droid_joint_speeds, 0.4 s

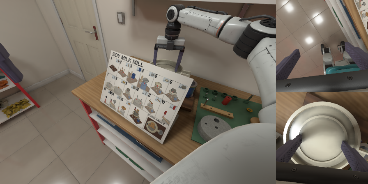R joints 105 53 -102 61 98 -95 49, 544 -456 163, 0 1 -100, -67 -74 -1, 112. L joints 146 27 -116 85 -43 98 -129, 414 147 374, 0 0 -100, 0 -100 0, 128. Torso joints 399. Base. Head -30 43. Camera 140 -40 494, 63 -37 -68, -50 -87 0

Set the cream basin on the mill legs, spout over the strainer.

[0.04, 0.01, 0.03, 0.02, -0.02, -0.04, 0.03, 0.04, 0.01, 0.02, 0.00, 0.02, 0.00, 0.00, 0.01, 0.00, -0.001, 0.000, 0.000, 0.000, 0.00, 0.00]
